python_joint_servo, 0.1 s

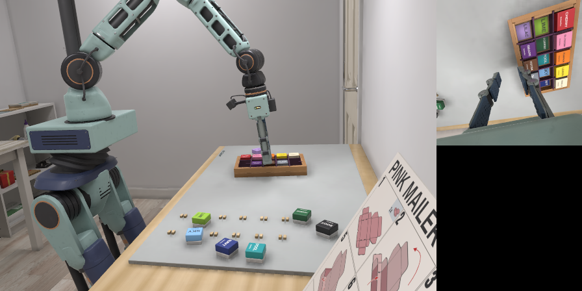R joints -27 43 -22 103 27 33 -18, 552 91 89, 12 1 -99, -12 99 0, 44. Torso joints 422. Base. Camera 705 -992 401, -26 93 -24, 97 25 -8
arm.servo_j([-0.465, 0.748, -0.379, 1.791, 0.469, 0.569, -0.315])
arm.gripper.move(0.044)
torso.move(0.422)
base.move(0.000, 0.000, 0.000)

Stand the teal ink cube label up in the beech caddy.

base.move(0.000, -0.031, 0.002)
